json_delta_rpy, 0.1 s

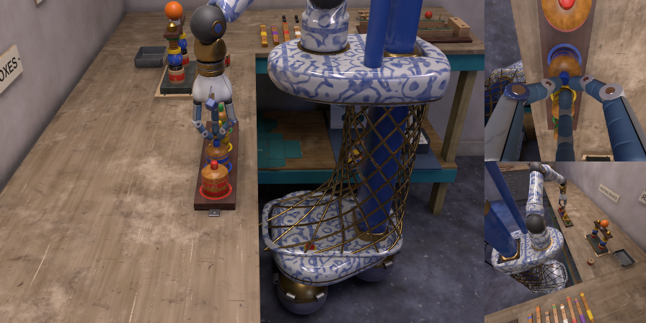R 356 478 954, -1 0 -100, 89 -46 -1, 10, tips 0 -13 146, 12 7 147, -11 7 147. Base. Camera 252 1452 1517, 4 -83 -55, -100 -3 -2

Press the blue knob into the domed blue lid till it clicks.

{"arm": {"grip": 0.02, "thumb": {"thumb_x": 0.0, "thumb_y": 1.2, "thumb_z": 0.0}, "index": {"index_x": -1.9, "index_y": -2.0, "index_z": 0.1}, "middle": {"middle_x": 1.0, "middle_y": -0.6, "middle_z": 0.1}}}
